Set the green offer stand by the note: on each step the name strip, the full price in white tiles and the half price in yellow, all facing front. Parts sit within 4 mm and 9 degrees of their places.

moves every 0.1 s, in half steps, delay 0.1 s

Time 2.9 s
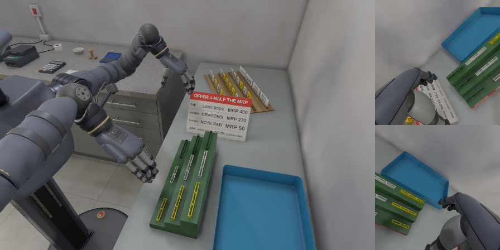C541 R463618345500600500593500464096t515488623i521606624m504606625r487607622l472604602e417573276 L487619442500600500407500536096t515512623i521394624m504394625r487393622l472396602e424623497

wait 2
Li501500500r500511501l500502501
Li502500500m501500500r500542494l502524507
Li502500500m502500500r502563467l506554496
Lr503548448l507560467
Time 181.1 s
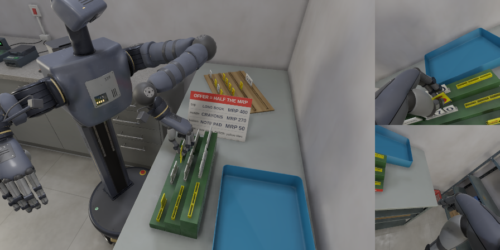C541 R402622332500600500562500421096t515488623i521606624m504606625r487607622l472604602e313607346 L491641375502598480401504510000t515460624i524445625m506445625r490458556l478458551e513584452

L443522407498506501500e442518418
L447530409497506500500
L457554424497506500500e453562435
L467580442499506498500e469602450
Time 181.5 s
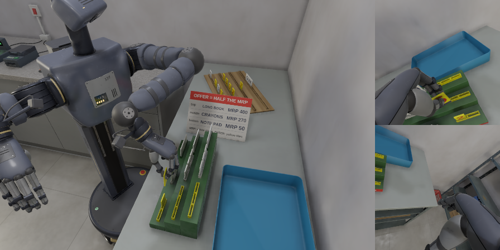C541 R402622332500600500562500421096t515488623i521606624m504606625r487607622l472604602e313607346 L479646355501598480401504514000t515460624i524445625m506445625r490458556l478458551e500589433

L479600463499506498500e481620469
L489604481497506500500e489620491
L496590493e494594500
L500570500e495576507
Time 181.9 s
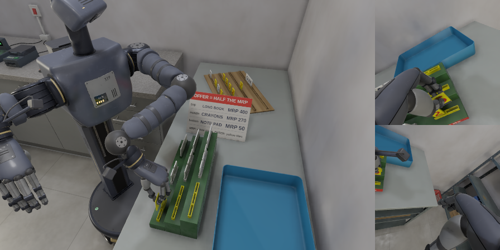C541 R402622332500600500562500421096t515488623i521606624m504606625r487607622l472604602e313607346 L473665346501598480402505518000t515460624i524445625m506445625r490458556l478458551e495612426

L501540502e497550505
hold
hold
L501500502
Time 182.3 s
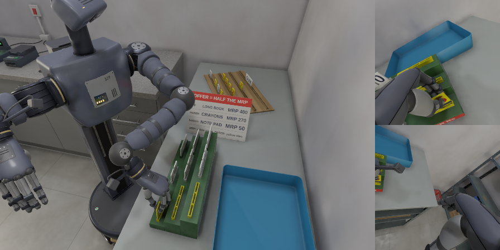C541 R402622332500600500562500421096t515488623i521606624m504606625r487607622l472604602e313607346 L473674346501598479402505519000t515460624i524445625m506445625r490458556l478458551e494622427

hold
L501502502503502497500
L500502503505504496500
L498500501503506495500
L498500501503506495500
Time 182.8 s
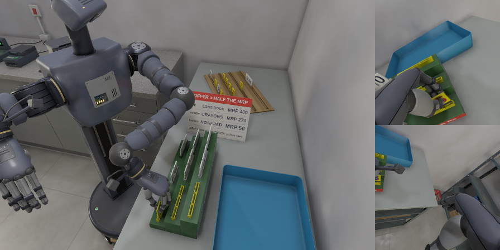C541 R402622332500600500562500421096t515488623i521606624m504606625r487607622l472604602e313607346 L473675346502598481402506520000t515460624i524445625m506445625r490458556l478458551e494622427

L498502501503504497500
L500504503
L501508502
L500510500
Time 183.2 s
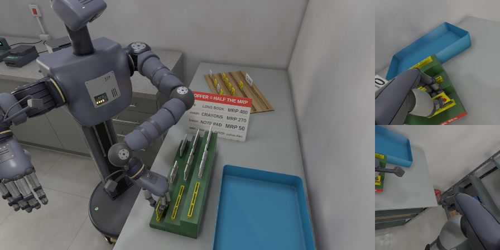C541 R402622332500600500562500421096t515488623i521606624m504606625r487607622l472604602e313607346 L473675346504598483403508523000t515460624i524445625m506445625r490458556l478458551e493621426

L500512500e497520503
L500512500e497522503
L501512502e498520504
L500508500
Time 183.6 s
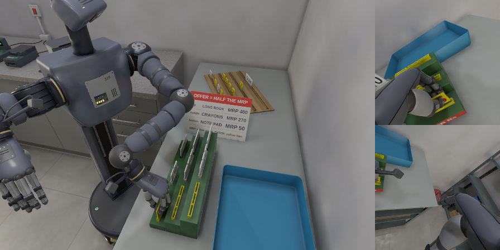C541 R402622332500600500562500421096t515488623i521606624m504606625r487607622l472604602e313607346 L473678346504598483403508523000t515460624i524445625m506445625r490458556l478458551e493625427

hold
hold
hold
hold
Li499506498m499507496r500499500
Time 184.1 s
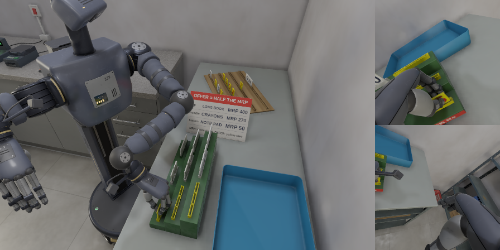C541 R402622332500600500562500421096t515488623i521606624m504606625r487607622l472604602e313607346 L473679346504598483403508523000t515460624i524445625m506445625r490458556l478458551e493626427

L498498501
hold
hold
hold
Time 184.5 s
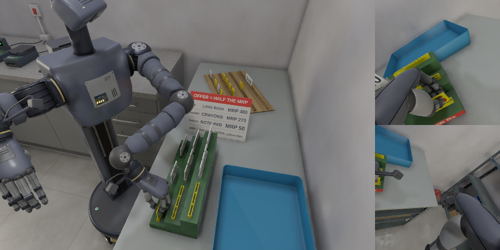C541 R402622332500600500562500421096t515488623i521606624m504606625r487607622l472604602e313607346 L473679346504598482403508523000t515460624i524445625m506446625r490457556l478458551e493626427

L501502502t501494498i499503499m500504498
L501504502t501500500i499500500m500501500
Lt500501500i500498500m500498500
Lt500502500i500497500m500497500
Lt500503500i501496500m500496500
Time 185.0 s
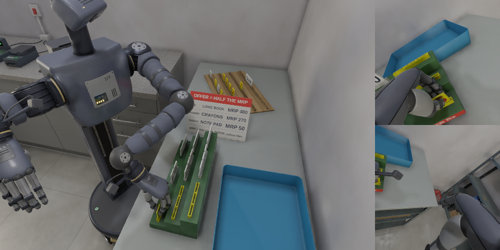C541 R402622332500600500562500421096t515488623i521606624m504606625r487607622l472604602e313607346 L473679346504598482403508523002t515462624i524444625m506445625r490457556l478458551e493626427

L500500500t500506500i500495500m500495500r500501502l500501501
Lr500503503l501503503
Lr500501505l500501504
L500484500t500502500m501498500r500501504l501501503
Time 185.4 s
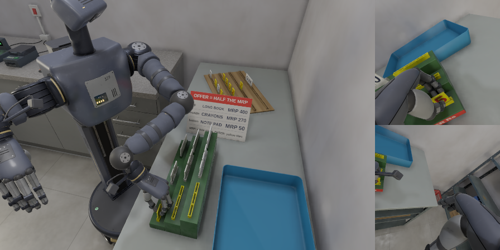C541 R402622332500600500562500421096t515488623i521606624m504606625r487607622l472604602e313607346 L473679346504598483403508523012t515467624i524439625m506439625r490459558l478460552e493626427

L500456500l501501505
L504426505r500500502
L510406515503498500500r500500502l500500504e518448503
L521402535503496500500r500500502l500500502e533424514
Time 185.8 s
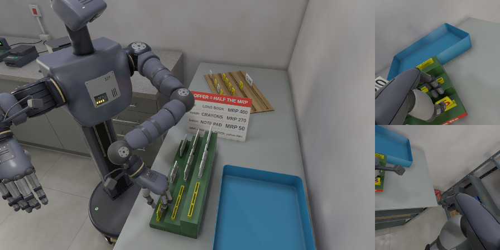C541 R402622332500600500562500421096t515488623i521606624m504606625r487607622l472604602e313607346 L473671347504598482403508523015t515468624i524438625m507438625r490459562l479461558e494623427

L538416557503494500500r500500502e550426534
Re500498500 L549440577501494502500r500500502e560430556
L557462590501494502500e565432571
L561474598503494500500r500500501e562440581
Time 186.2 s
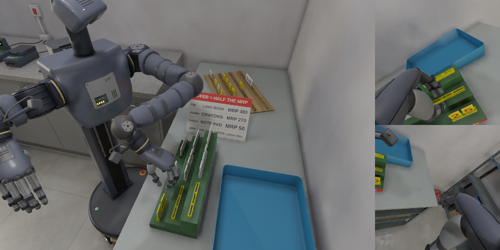C541 R402622332500600500562500421096t515488623i521606624m504606625r487607622l472604602e313608346 L480653357504599484402507520015t515468624i524438625m507437625r490459565l478461559e503608434

L561482600504494502500e556446589
L559484599504494502500e551464593
L558484600504494502500e548488598
L556484601504494502500
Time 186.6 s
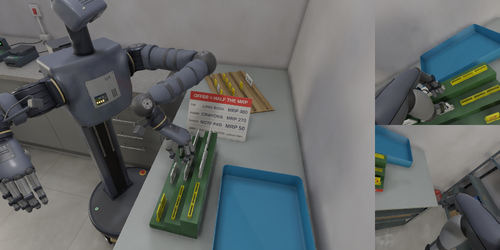C541 R402622332500600500562500421096t515488623i521606624m504606625r487607622l472604602e313607346 L493648378504599485401507516015t515468624i524438625m507437625r490459566l479461560e516597452

L556484601504494502500
L555486603504494502500
L550488604503494500500e522494617
L550488604503494500500
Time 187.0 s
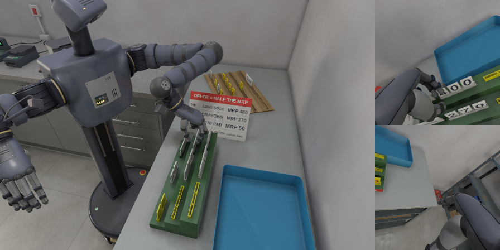C541 R402622332500600500562500421096t515488623i521606624m504606625r487607622l472604602e313607346 L505645400504599487401505512015t515468624i524438625m507437625r490459566l479461560e524597475

L548490604504494502500
L546490605504494502500
L545492606503494500500
L543494607503494500500
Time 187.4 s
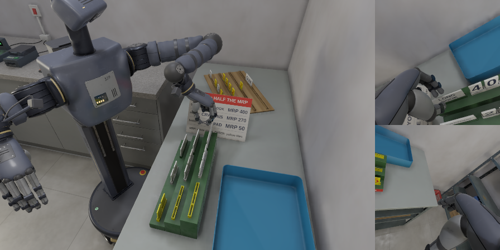C541 R402622332500600500562500421096t515488623i521606624m504606625r487607622l472604602e313607346 L515643422503599489400504508015t515468624i524438625m507437625r490459566l479461560e525597501

L540494607503496500500
L539494608503496500500
L537496610503494500500
L536498611503494500500
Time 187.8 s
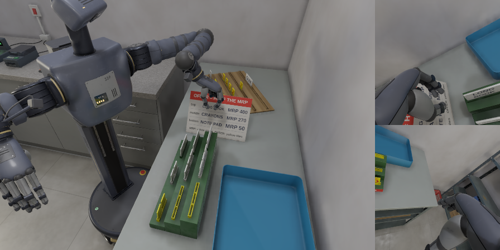C541 R402622332500600500562500421096t515488623i521606624m504606625r487607622l472604602e313607346 L524641445503599490400504504015t515468624i524438625m507437625r490459566l479461560e517602529

L533502611504494502500
L530502611504494502500
L529502609503494500500e402532585
L527504610503494500500e401540572
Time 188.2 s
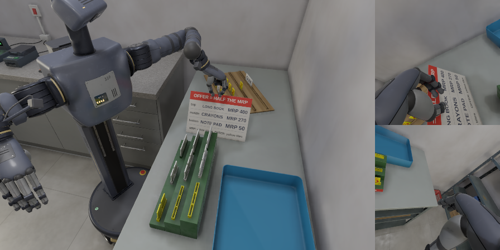C541 R402622332500600500562500421096t515488623i521606624m504606625r487607622l472604602e313607346 L531641469503600493400503500015t515468624i524438625m507437625r490459566l479461560e499607552

L524508613503494500500e396536563
L523508614503494500500e396532553
L520510614503494500500
L516512612503494500500
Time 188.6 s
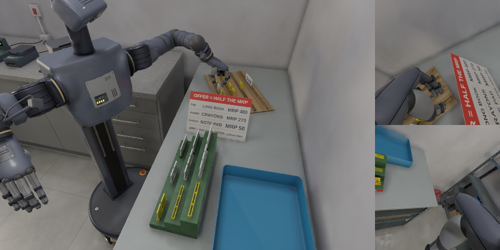C541 R402622332500600500562500421096t515488623i521606624m504606625r487607622l472604602e313607346 L537643493503600494400503496015t515468624i524438625m507437625r490459566l479461560e477615566

L514514613503494500500e410522523
L511514613503494500500e419522516
L509516613503494500500e427520509
L507518614503494500500e430516507
